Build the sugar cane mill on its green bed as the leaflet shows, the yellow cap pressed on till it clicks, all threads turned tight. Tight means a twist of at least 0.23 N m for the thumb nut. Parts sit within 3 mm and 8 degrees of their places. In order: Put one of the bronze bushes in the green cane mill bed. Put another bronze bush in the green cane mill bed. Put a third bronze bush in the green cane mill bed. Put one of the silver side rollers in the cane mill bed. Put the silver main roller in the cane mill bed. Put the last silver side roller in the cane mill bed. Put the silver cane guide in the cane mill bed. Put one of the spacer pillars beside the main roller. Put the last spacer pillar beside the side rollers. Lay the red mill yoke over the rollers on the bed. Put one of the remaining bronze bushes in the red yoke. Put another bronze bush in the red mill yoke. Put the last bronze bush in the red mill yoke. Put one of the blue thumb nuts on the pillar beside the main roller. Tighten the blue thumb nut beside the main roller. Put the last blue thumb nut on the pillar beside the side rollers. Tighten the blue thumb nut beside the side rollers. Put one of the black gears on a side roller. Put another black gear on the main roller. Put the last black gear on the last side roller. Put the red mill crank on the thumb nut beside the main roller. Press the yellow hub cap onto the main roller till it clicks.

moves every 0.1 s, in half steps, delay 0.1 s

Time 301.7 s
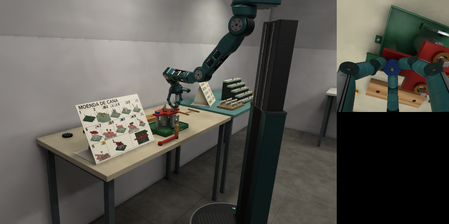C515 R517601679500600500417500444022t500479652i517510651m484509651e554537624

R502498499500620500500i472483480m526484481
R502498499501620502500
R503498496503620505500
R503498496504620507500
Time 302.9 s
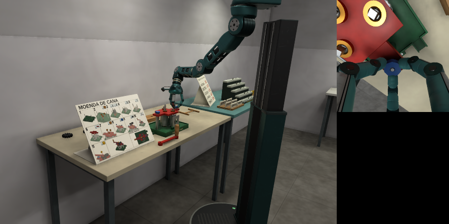C515 R518601679501600500542499591022t500479652i517510651m484509651e558527642

R499500498501620502500
R499498498501620502500
R499498498503620501500
R497500499503620501500
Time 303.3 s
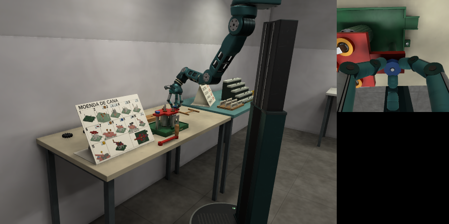C515 R518601679501600499596499527022t500479652i517510651m484509651e569541629

R497500499503618501500
R497498499503614501500
R497498499503578501500
Ri471483480m526484482
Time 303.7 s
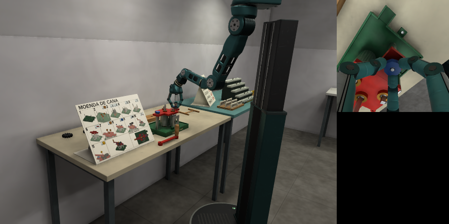C515 R518601679500600499585499447022t500479652i517510651m484509651e572547618

R498498501502506499500
hold
Rt500522488i475485483m522487485
R498498501502498499500t500510496i489493494m510494495
R498498501502496499500t500499500i500500501m500500501
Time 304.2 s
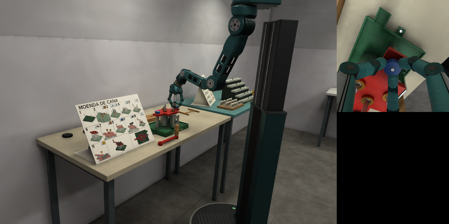C515 R518601678500600499581500441022t500479652i517510651m485509651e572548616

R498498501502492499500t500499500i501500500m499500500
R498500501502488499500t500499500i501500500m499501500
R499502503501456497500t500498500i501500499m498501499
R501502502501418497500t500496499i503502499m496502499
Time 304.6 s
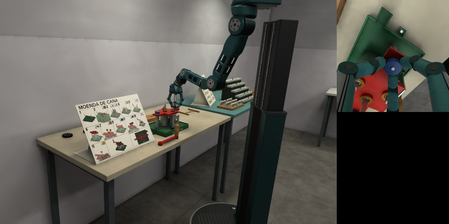C515 R517601678500600500584500445027t500477652i520511652m483510651e573548617

R501500502500394500500t500495500i504502499m495503500
R501500502498388501500t500497500i504502500m495503501
R499500503498388501500
R499498503498388501500t500499501
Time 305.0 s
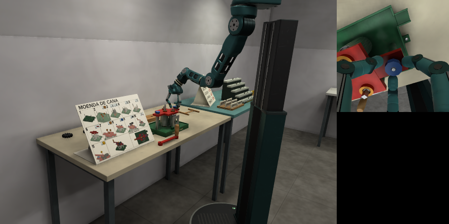C515 R518601678501600501599499512036t500472652i523514652m478513651e571544625

R500498500499388498500i500500501m498501501
R500500500499388498500
R500500500499388498500
R500498500499390498500
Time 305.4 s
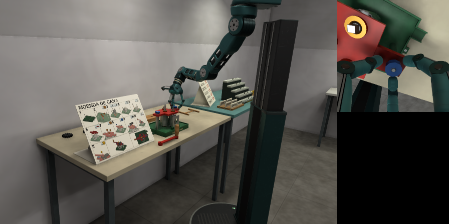C515 R518601679501600501559499581040t500471653i524514652m476514652e563534637

R499498498503388501500
R499498498504388503500
R499498498504388500500
R499498498504390500500
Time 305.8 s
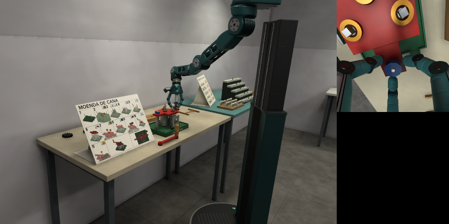C515 R518601679499600502481497598040t500471653i524514653m476514652e552520645

R499500498504390498500
R499500498502388495500
R497500499499388494500
R497500499496388493500
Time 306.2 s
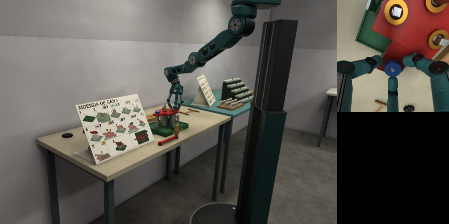C515 R518601679497600503416496554040t500471653i524514653m476514652e546518642

R500502500499388494500
R500500500501388497500
R501500497502388499500
R501500497500388500500
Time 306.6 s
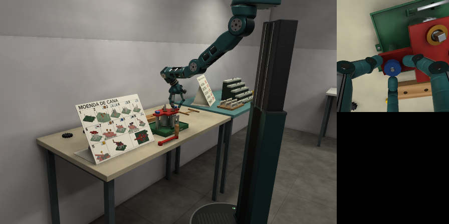C515 R517601679500600500403500475040t500471653i524514653m476514652e548529631

R501502497500388500500
R500500500500388500500
R502500499500388500500
R502500499501390502500
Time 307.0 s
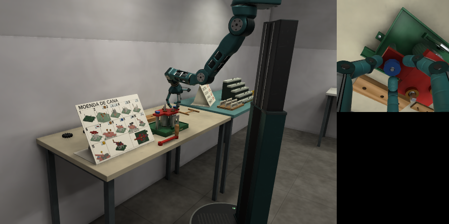C515 R517601679501600499453500412040t500471653i524514653m476514652e558541620

R502502499501390502500
R500500500501392502500
R501500502501426502500
R501500502501468502500
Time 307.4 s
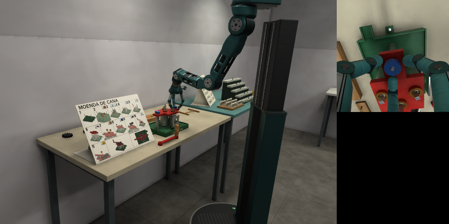C515 R517601678501600500531500405040t500471653i524514653m476514652e569547615

hold
hold
Rt500502500i498499500m501499500
R500500500500502500500t500506500i495497500m504498500
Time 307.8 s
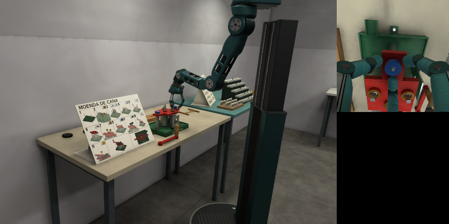C515 R517601679500600501544500410040t500471653i524514653m476514652e570548615

R500500500500504500500
R500500500500506500500t500506500i495497500m504498500
R500500500500510500500t500505500i496498500m504497500
R499500498500518500500i499500500m504498500
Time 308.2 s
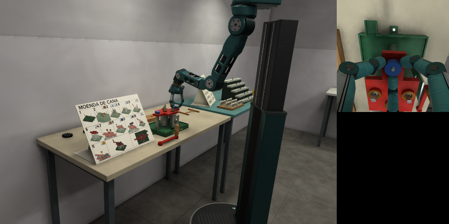C515 R517601679500600501542500409029t500478653i520511653m479512652e570548615

R499500498499554498500t500505497i493496496m506497497
R501502497499592498500t500512494i483490491m514492493
R499500498500612500500t500513494m513493493
R499500498500618500500t500515493i482490490m514492492
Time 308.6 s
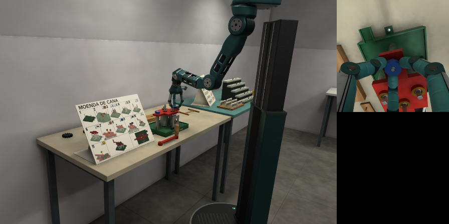C515 R517601679501600500515500401025t500479653i518511652m483510652e566546616

R499500498500620500500t500518491i479488488m517490490
R499498498500620500500t500519491i478487487m518489489
R499498498500620500500t500520490i477486486m519489488
R499498498499620498500i477486486
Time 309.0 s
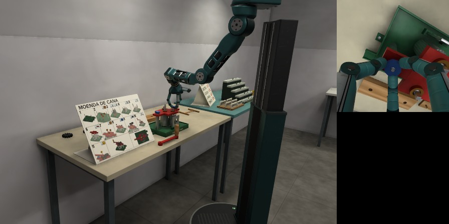C515 R517601679499600500427500432023t500480652i517510652m484509651e555538623

R499498498500620500500i477486486
R499498498501620502500
R501498497501620506500i477485485
R501498497502620508500
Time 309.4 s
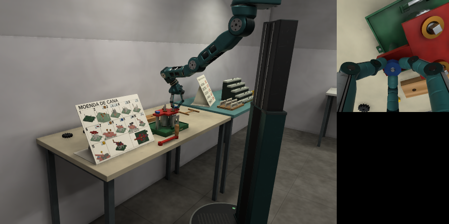C515 R517601679500600502401500513023t500480652i517510652m484509651e545522637

R501498497501620506500i477485485m520488488
R499498498498620505500i477485485
R499498498495620503500t500520490i476485485
R497498499493618499500i476485485
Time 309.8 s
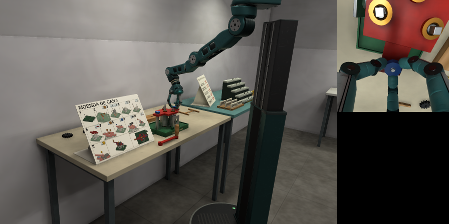C515 R518601679498600504438496578023t500480652i517510652m483510651e548517644

R498498501495614498500i476484485
R497498499498608501500i477485485
R499498498501608502500i477485485m520488488
R500500500501614502500i477485485m520488488
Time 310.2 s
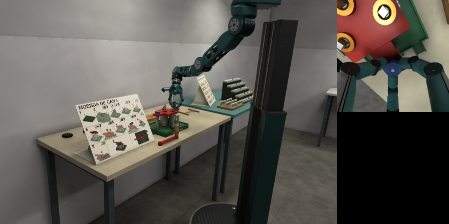C515 R518601679501600501527499596023t500480652i517510652m483510651e558526642

R500500500501618502500i477484485m519488488
R500498500501620502500i477484485m519488488
R499498498501620502500i477484485m519488488
R499500498501620502500i477484485m519488488
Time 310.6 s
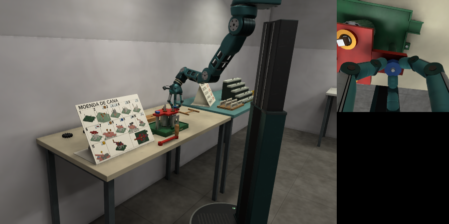C515 R518601679501600500590499543023t500480652i517510652m484510651e568540630

R500498500503618501500i477484485m519488488
R499498498502616499500i477484485
R498498501503590501500i478484485
R498498501501544502500i477484485
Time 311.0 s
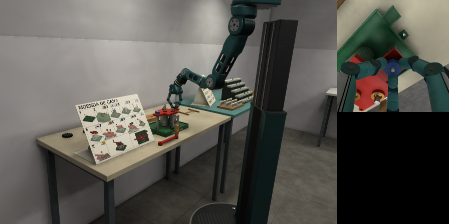C515 R518601679501600500591499459023t500480652i517510652m484509651e572547618

R500498500501512502500i477484485
Ri478484485
Rt500517492i480485488m516490491
Rt500509496i490492495m508495496
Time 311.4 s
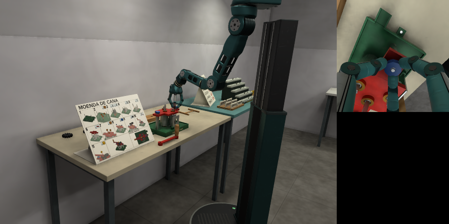C515 R517601679500600500581501441023t500480652i518510652m484510651e573548616

R500498500499496498500t500501500i499500500m501500500
R500498500499494498500t500499500i501500500m499500500
R500500500500492500500t500499500m499501500
R500500500500468500500t500498499i501501499m499501499
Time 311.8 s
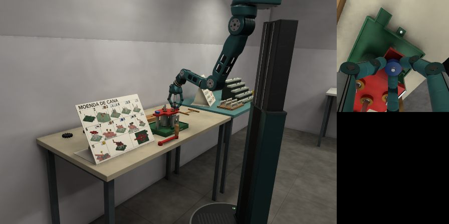C515 R517601679500600500583500444027t500478653i520511653m482511652e572548617

R502500499499428498500t500498499i501501499m498501499
R500500500499400498500t500495500i505503499m495503500
R498500501498390501500i504502500m495503501
R500500500498388501500t500496500
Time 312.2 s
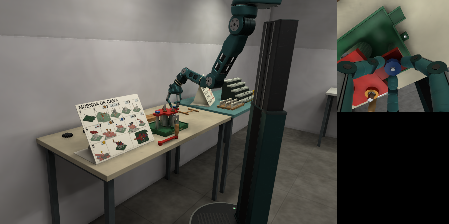C515 R517601679501600501600499495034t500474652i522513652m478512651e572546621

R501500502498388501500t500498500
R501500502498388501500
R500500500499388498500
R499500498499388498500
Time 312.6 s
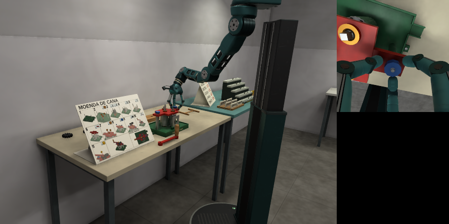C515 R518601679500600501572499570039t500472652i524514652m476514652e566538634

R498498501499388498500
R500498500500390500500
R501498497505390502500
R500498496505388502500
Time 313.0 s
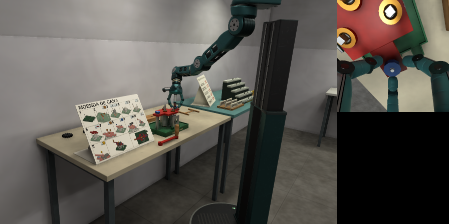C515 R518601679499600502498498600039t500472652i524514652m476514652e555523644

R500500496506388499500
R499498498504388498500
R499500498502388495500
R496500502499390494500
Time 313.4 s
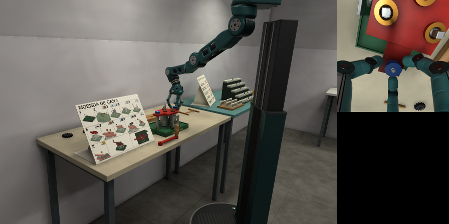C515 R518601679497600503425495566039t500472652i524514652m476514652e547518643

R498502501498390492500
R498500501499388494500
R499500498500388496500
R501500497499388498500
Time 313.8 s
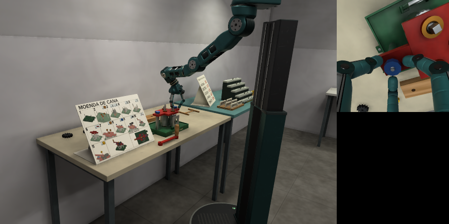C515 R517601679500600500400500491039t500472652i524514652m476514652e546524635

R501502497500388500500
R501502497500388500500
R502500499502388499500
R502500499501388502500
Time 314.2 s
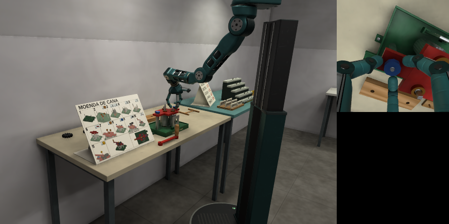C515 R517601679501600499439500421039t500472652i524514652m476514652e555538623

R502500499501388502500
R502500499500390500500
R502502499500390500500
R500500500501414502500
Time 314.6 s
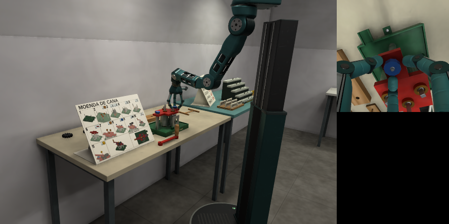C515 R517601679501600500516500401039t500472652i524514652m476514652e566546616

R499500503501456502500
hold
hold
hold
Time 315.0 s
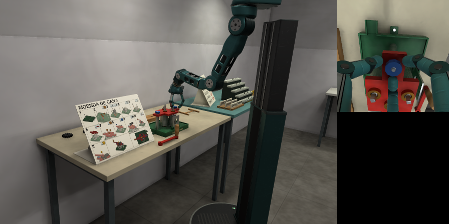C515 R517601679501600501545500411039t500472652i524514652m476514652e570548615

hold
hold
R504500498
hold
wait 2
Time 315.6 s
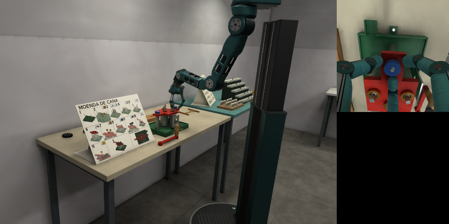C515 R518601679500600500544500410039t500472652i524514652m476514652e570548614

Rt500505500i496498500m504498500
R497498499500502500500t500510500i491495500m509495500
R497498499500504500500i493496500m507496500
R500500500500506500500t500507497i490494496m510494496
R500500500500508500500t500515492i479488487m519489488
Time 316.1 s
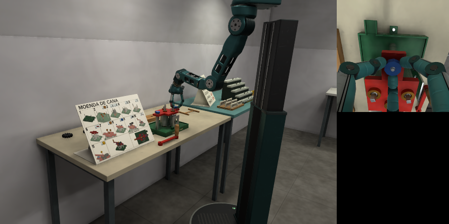C515 R518601679500600500544500410027t500478652i519511653m481511652e570548615

R500500500500518500500t500524485i469482477m529483478
R500500500500554500500t500520489i475485483m524486484
R500498500500592500500t500519490m523487485
R500498500500612500500t500520489i474485482m524486484
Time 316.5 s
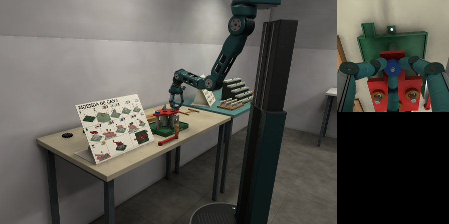C515 R517601679500600500525500403022t500480651i517510651m484509651e568547615

R500498500500618500500t500523487i471483479m527484481
R500498500502620499500t500526484i468481475m530483477
R500498500502620499500t500527484i467480474m531482476
R499498498500620500500
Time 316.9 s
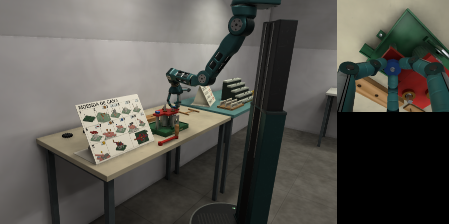C515 R517601679500600500444500417022t500480651i517510651m484509650e557541621

R499498498500620500500t500527484i467480474
R501498497501620502500
R501498497502620504500
R501498497501620506500
